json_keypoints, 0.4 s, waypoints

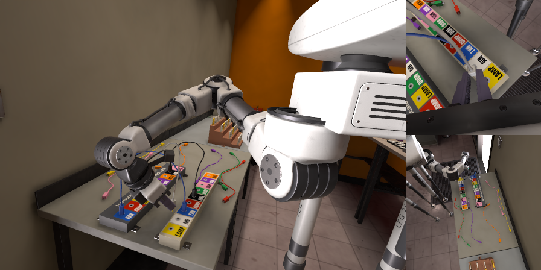R 500 -137 99, -44 -43 -79, -67 74 -3, 12. Base. Camera 401 374 449, 4 -96 -27, -99 -6 8
{"arm": {"points": [553.0, -84.9, 193.0, 510.9, -149.0, 99.3, 489.2, -125.0, 98.3]}, "base": [0.0, 0.0, 0.000]}

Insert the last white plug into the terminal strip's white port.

{"arm": {"points": [540.7, -98.1, 165.7, 495.3, -162.1, 73.6, 474.8, -140.8, 73.7]}, "base": [0.0, -0.1, 0.000]}
